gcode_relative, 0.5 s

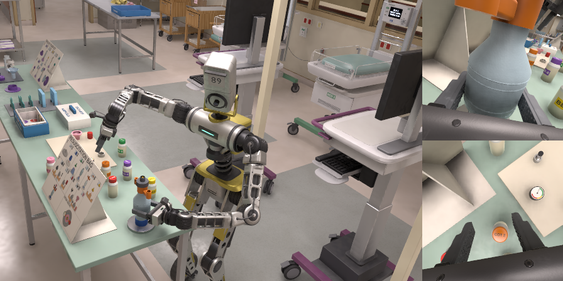R 431 -391 191, 32 -25 -92, -62 -78 0, 58. L 504 -6 94, 24 -97 -9, -97 -24 0, 70. Base. Camera 1434 1037 1159, -70 -54 -46, -65 76 10

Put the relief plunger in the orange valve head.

T1 G91 G1 X-4.5 Y-111.1 Z-46.7 A-4.3 B-5.5 C7.0 S58.4
T2 G91 G1 X0.0 Y0.0 Z0.0 A0.0 B0.0 C0.0 S60.4
